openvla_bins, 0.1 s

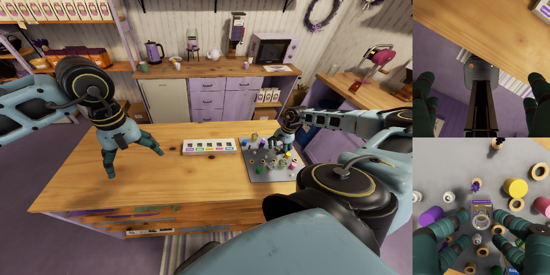R 371 58 725, 0 69 73, 52 62 -58, 28, tips 19 -22 131, 19 22 131, -19 22 131, -19 -22 131. L -200 58 390, 0 68 73, 84 -40 37, 112, tips 19 66 131, 19 -66 131, -19 -66 131, -19 66 131. Head -33 47. Camera 637, 0 -68 -73

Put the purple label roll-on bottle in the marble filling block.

128 128 128 128 128 128 46 128 128 128 128 128 128 128 127 128 128 129 128 128 128 128 128 128 128 255 128 128 128 128 128 128 128 128 128 128 128 128 128 128
